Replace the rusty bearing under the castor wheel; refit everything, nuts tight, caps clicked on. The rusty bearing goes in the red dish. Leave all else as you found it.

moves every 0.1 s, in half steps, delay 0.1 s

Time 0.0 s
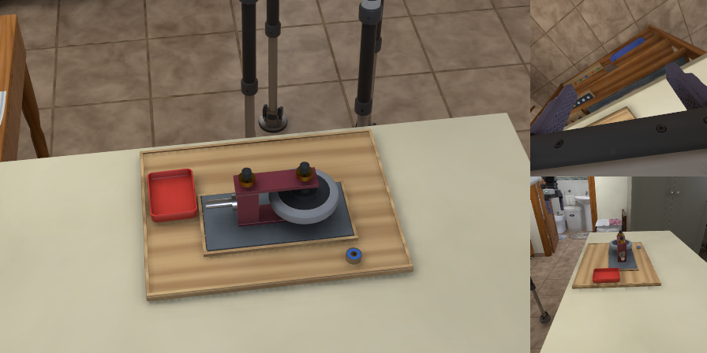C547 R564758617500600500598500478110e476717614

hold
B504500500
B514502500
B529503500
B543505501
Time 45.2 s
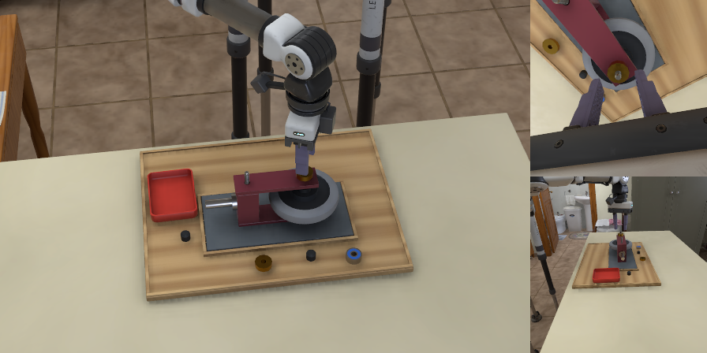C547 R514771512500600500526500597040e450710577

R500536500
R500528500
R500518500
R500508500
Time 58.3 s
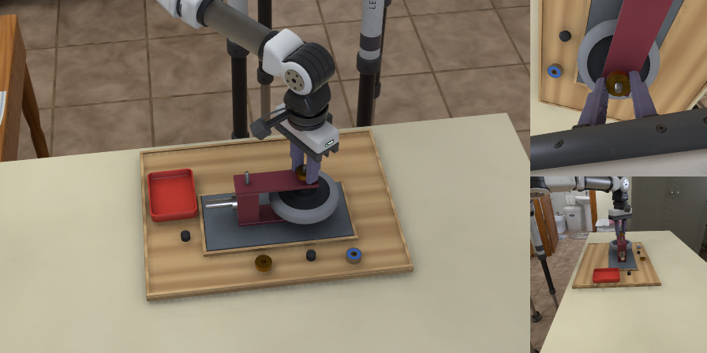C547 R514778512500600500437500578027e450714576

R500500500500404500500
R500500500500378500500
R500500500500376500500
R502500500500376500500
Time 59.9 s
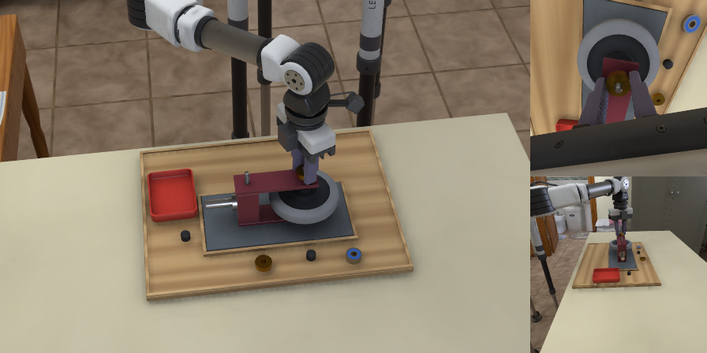C547 R513777512500600500559500419027e447730573

R504500501500376500500e501520496
R502500501500374500500
R502500501500374500500
R502500501500376500500
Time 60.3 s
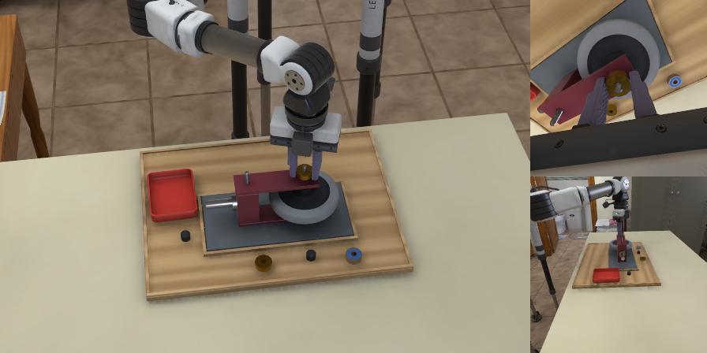C547 R513777512501600500600499491027e447733573

R502500501500384500510
R502500501500422500500
hold
R502500500498494500500
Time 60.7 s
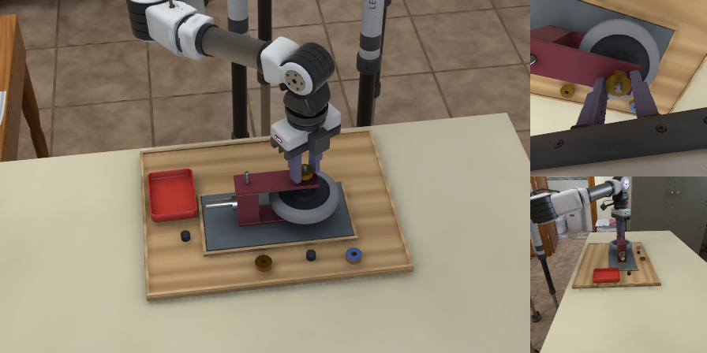C547 R514777512501600501579499561036e448735572

R500500500498508500500
R500500500500548500500
R500500500502592500500
R500500500500618500500
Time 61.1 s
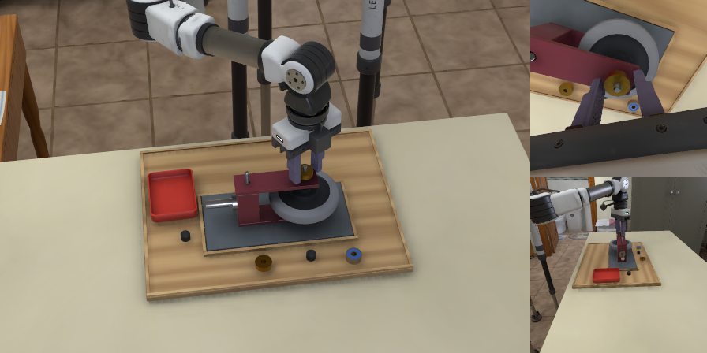C547 R514777512501600500584500554037e447735572

R500500500500624500500e499494502
R498500500500624500500
R500500500500624498500
R500500500500624498500
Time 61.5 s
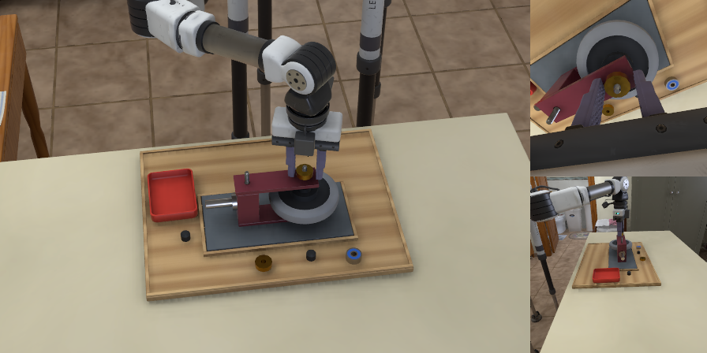C547 R514777512500600500597500475037e448733572

R500500500500624498500
R498500500500626500500
R500500500500626500500
R500500500500624500500
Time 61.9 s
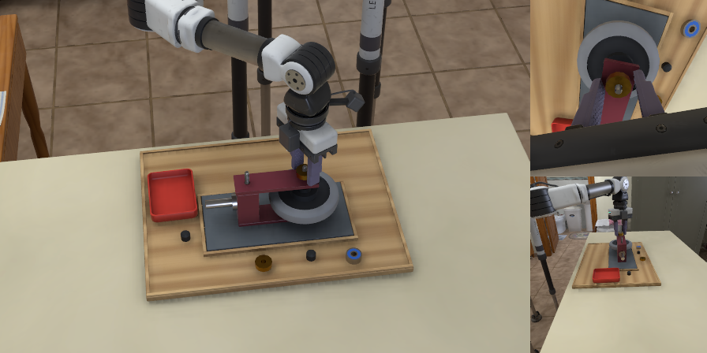C547 R514777512500600500544500410037e447730573

R500500500500624498500
R500500500500624498500
R500500500500624498500
R500500500500624500500e502484501
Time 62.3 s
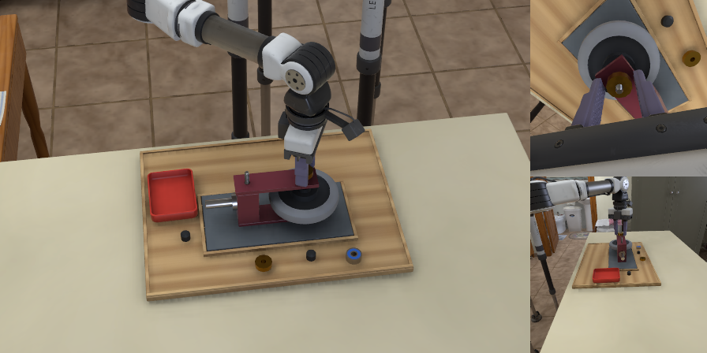C547 R514777512501600500461500408037e447726574

R500500500500624500500
R500500500500624500500
R500498500500624500500
R500500500500624498500
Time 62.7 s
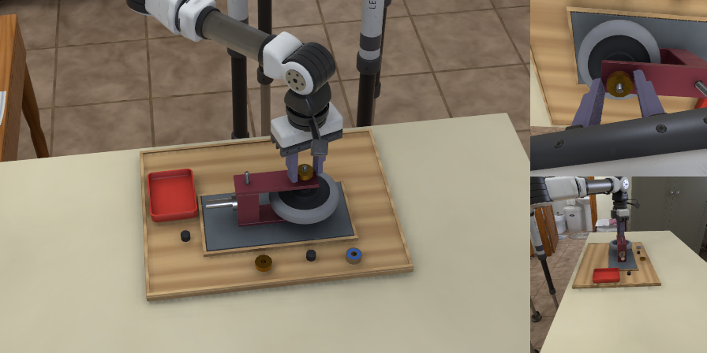C547 R514777512500600500405500469037e448722575

R500500500500624498500
R500500500500624498500
R500500500500616500463
R500500500500578500500
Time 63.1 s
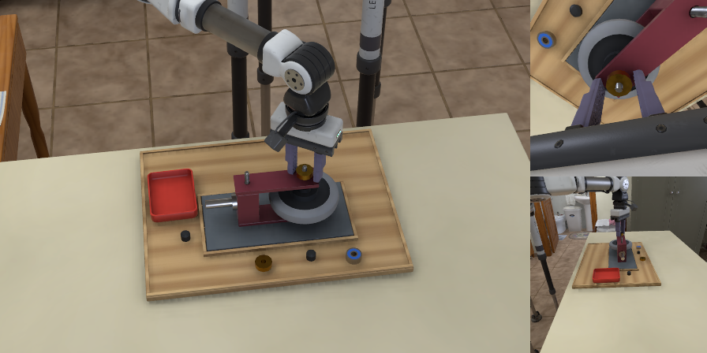C547 R514777512501600500414501551037e449717576

hold
hold
hold
R500500500500500500500
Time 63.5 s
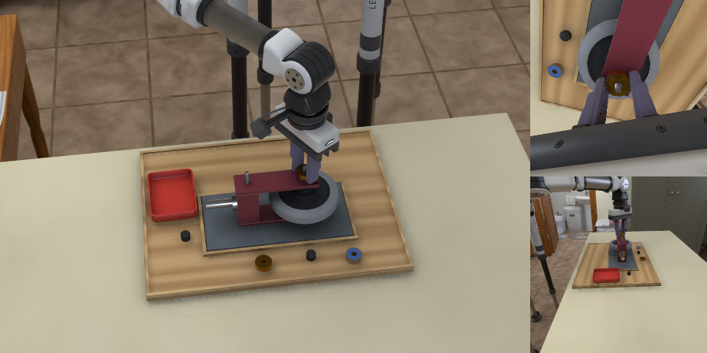C547 R514777512500600500437500577027e449714576

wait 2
R500500500500450500500
R500500500500400500500
R500500500500374500500
R500500500500372500500e494534493
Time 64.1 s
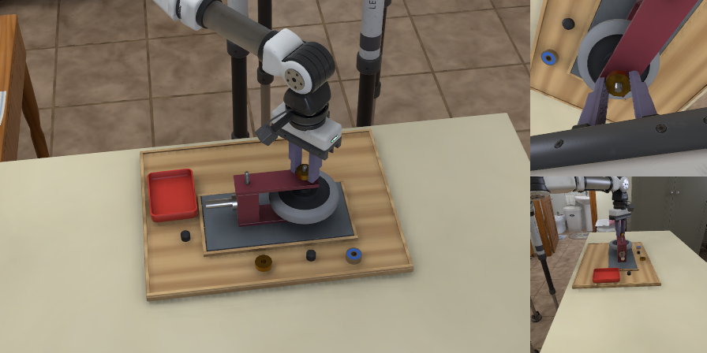C547 R514777512500600500416500554027e449716576

R502500500500370502500
R502500500500370502500
R502500500500370502500
R502500500500370500500
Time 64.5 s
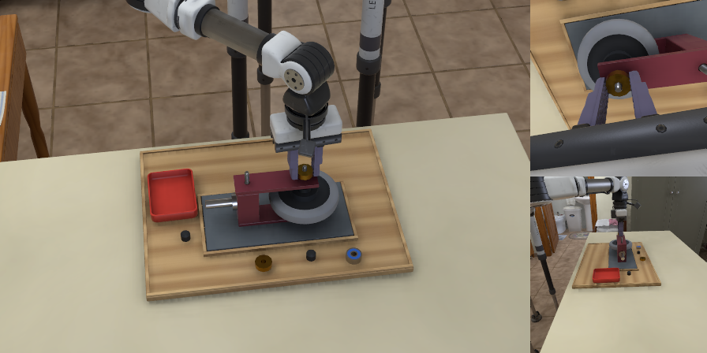C547 R513777512501600500405501469027e448722575

R502500500500370500500
R504500499500370500500
R504500499498370500500
R504500499498370500500
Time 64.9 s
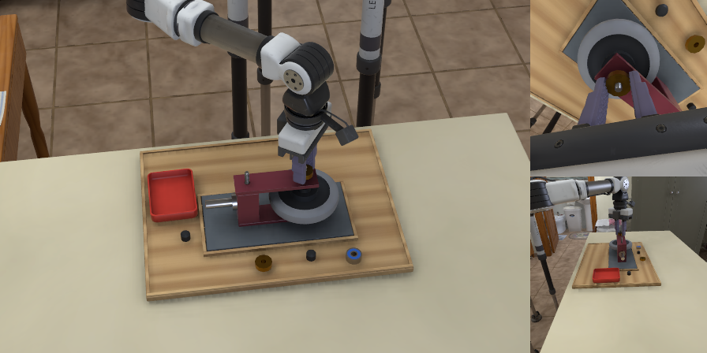C547 R513777512501600501465501407027e447726574

R504500501498372500500
R504500501498372500500e502522493
R504498501500370500500
R504496501500370500500
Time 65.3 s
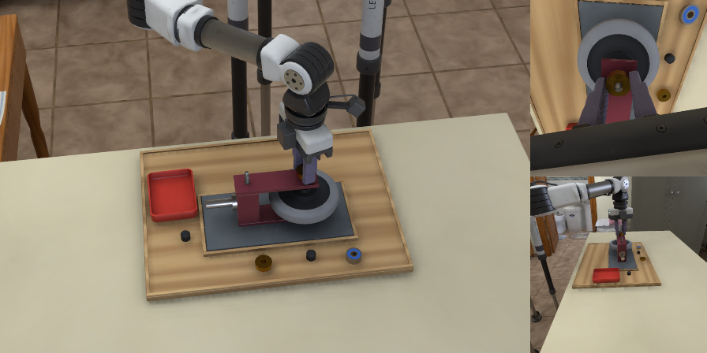C547 R513777512500600500550500413027e447730573

R504496501500370500500
R504494501500378500500
R504494501500418500500
R502496501
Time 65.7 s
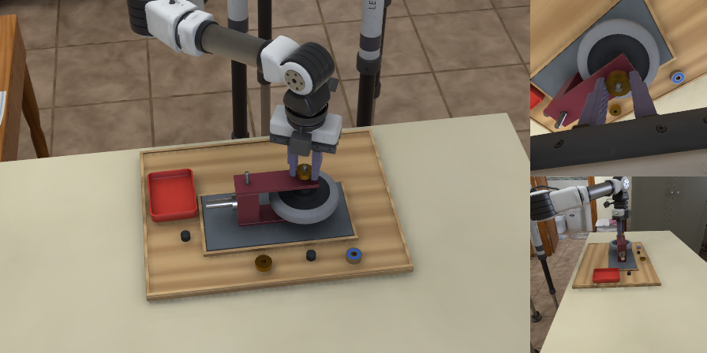C547 R513777512501600500598500483027e448733573

R502500501500494500500
hold
hold
R502482501
R502464501e501470504
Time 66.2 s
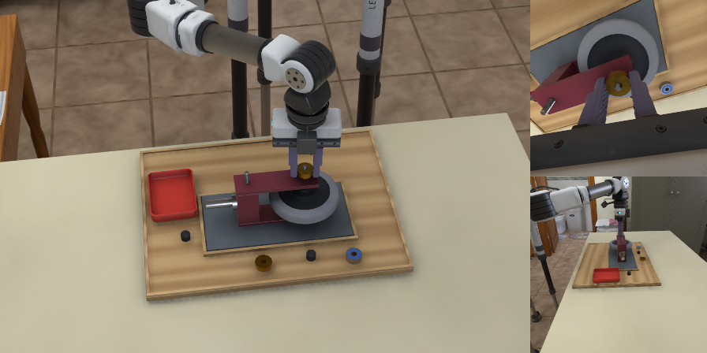C547 R514776512500600500600500498027e448733572

R502456501e503454505
R502464501500504500500e505454505
R511472502500518500500
R526484504500536500500
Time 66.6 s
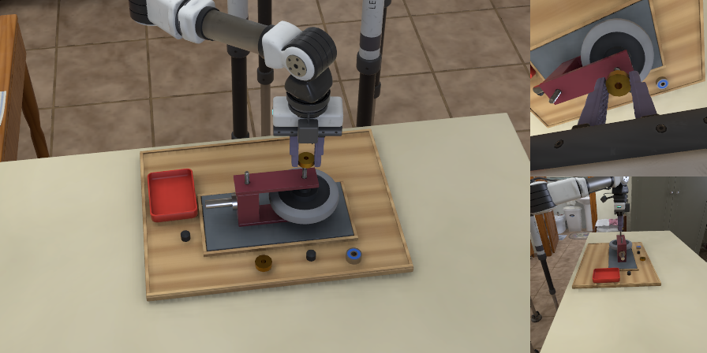C547 R514770512500600500600500498027e448726573

R557512507500552500500
R585546512500564500500
R598578514500570498500
R594594514500570498500
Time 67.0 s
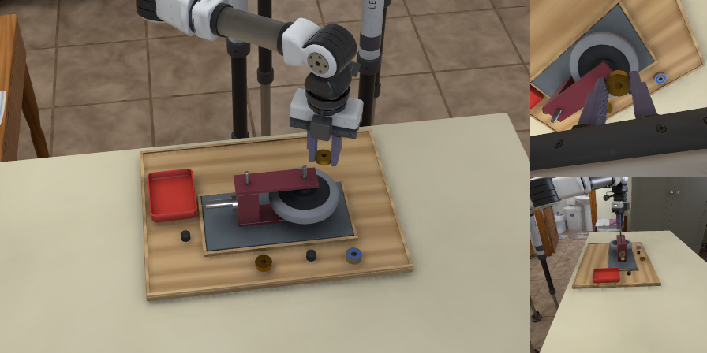C547 R524771514500600500594500466027e453724569

R579600512500570498500
R564594509500570498500
R543584506500562498500
R526572504500548500500
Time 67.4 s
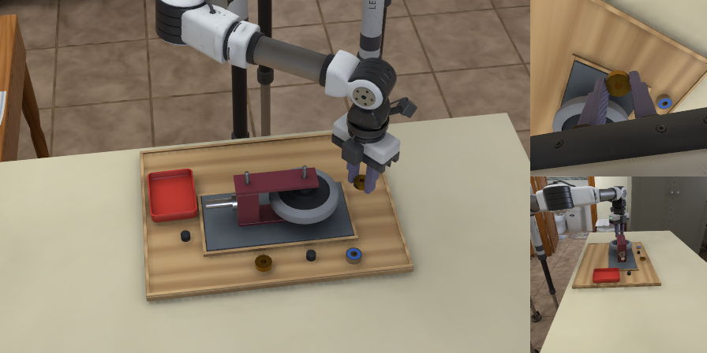C547 R540791516500600500567500426027e462730561

R511554502500528500500
R504538501
R498522500
R498514500500500500513
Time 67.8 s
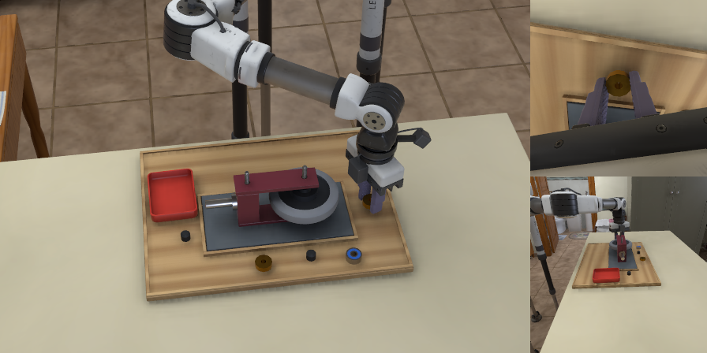C547 R544802517500600500548500412027e464735559

hold
hold
hold
hold
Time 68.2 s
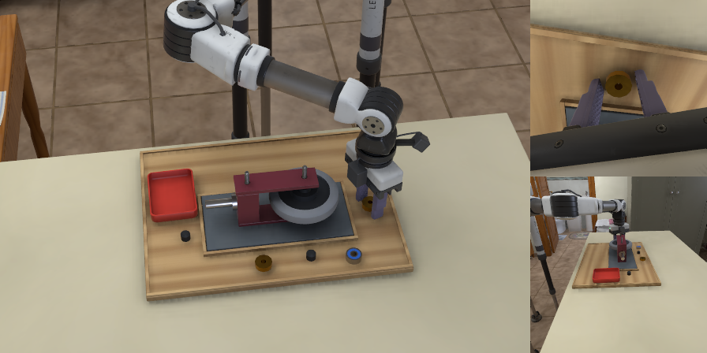C547 R544804517500600501548500412040e464736559

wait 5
R500482498
R498460499500502500518
R489424498500506500500
R475398498500512500500
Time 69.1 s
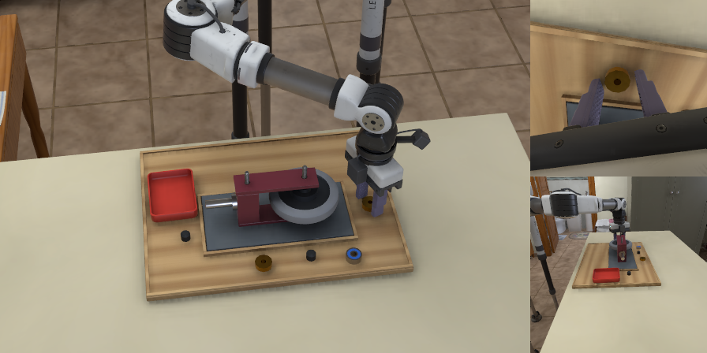C547 R543801516500600500548500412040e464734559

R442388491500520500500
R413398488500524500500
R385424484500526500500
R373450483500524500500
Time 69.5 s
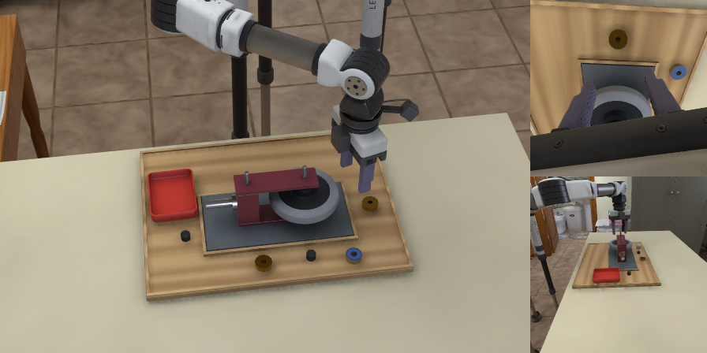C547 R533780515500600500537500407058e458723565

R370476482500526500500
R381492483500524500500
R411506488500522502500
R445514493500518502500
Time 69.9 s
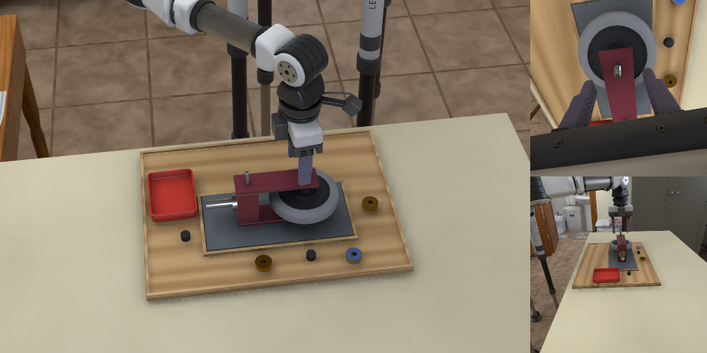C547 R508773512501600500521499402058e446721577

R476512495
hold
hold
hold
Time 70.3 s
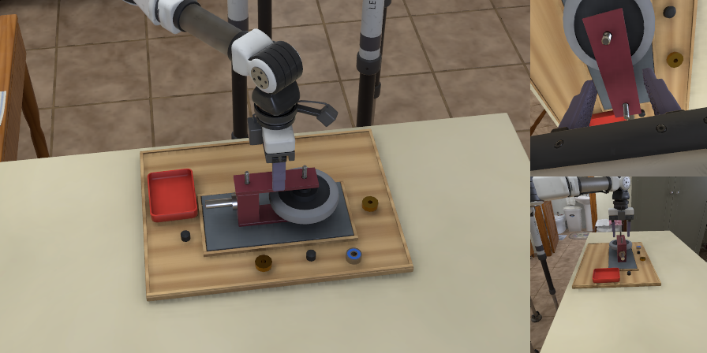C547 R501775511500600500513500401058e443722580

hold
R498514500
R496526501
R498530500
R500522500
